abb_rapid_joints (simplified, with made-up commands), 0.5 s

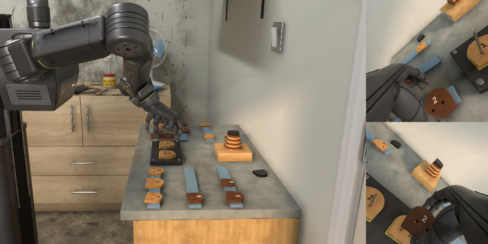R joints 109 24 -124 128 49 -71 117, 440 -50 83, 0 0 -100, 100 0 0, 44, tips 13 10 105, 20 67 105, 5 67 105, -8 35 47, -18 35 42. L joints 105 44 -136 138 32 -74 122, 403 168 33, 0 0 -100, -99 -17 0, 60, tips 13 -3 105, 20 -76 106, 5 -75 105, -9 -33 56, -18 -33 50. Torso joints 672. Base. Camera 439 -1103 423, 5 96 -27, 100 -4 2
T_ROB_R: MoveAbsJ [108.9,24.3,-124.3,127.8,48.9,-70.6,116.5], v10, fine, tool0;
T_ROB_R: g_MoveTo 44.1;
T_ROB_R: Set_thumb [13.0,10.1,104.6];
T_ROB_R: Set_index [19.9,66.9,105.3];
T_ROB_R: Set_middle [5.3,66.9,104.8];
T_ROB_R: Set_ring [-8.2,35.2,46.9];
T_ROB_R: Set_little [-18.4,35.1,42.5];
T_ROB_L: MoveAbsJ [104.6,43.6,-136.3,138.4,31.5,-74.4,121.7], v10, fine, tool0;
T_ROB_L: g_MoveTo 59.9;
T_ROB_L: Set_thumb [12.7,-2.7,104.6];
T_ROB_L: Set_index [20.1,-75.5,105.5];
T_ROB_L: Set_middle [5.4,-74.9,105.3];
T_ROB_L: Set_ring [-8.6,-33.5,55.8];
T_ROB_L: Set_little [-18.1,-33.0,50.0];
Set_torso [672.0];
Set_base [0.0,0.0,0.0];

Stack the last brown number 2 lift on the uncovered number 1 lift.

T_ROB_R: MoveAbsJ [104.3,23.4,-126.4,126.0,43.2,-70.2,118.8], v50, fine, tool0;
T_ROB_R: g_MoveTo 29.5;
T_ROB_R: Set_thumb [13.8,22.8,103.3];
T_ROB_R: Set_index [19.2,59.1,104.5];
T_ROB_R: Set_middle [5.3,61.7,103.8];
T_ROB_R: Set_ring [-8.3,35.4,46.8];
T_ROB_R: Set_little [-18.1,35.2,42.3];
T_ROB_L: MoveAbsJ [102.3,42.2,-137.4,136.8,29.1,-74.0,123.4], v40, fine, tool0;
T_ROB_L: g_MoveTo 44.8;
T_ROB_L: Set_thumb [12.8,-10.1,104.6];
T_ROB_L: Set_index [20.1,-67.9,105.5];
T_ROB_L: Set_middle [5.4,-65.4,105.3];
T_ROB_L: Set_ring [-8.7,-33.4,55.7];
T_ROB_L: Set_little [-17.9,-33.0,50.1];
Set_base [-0.1,-0.1,0.0];
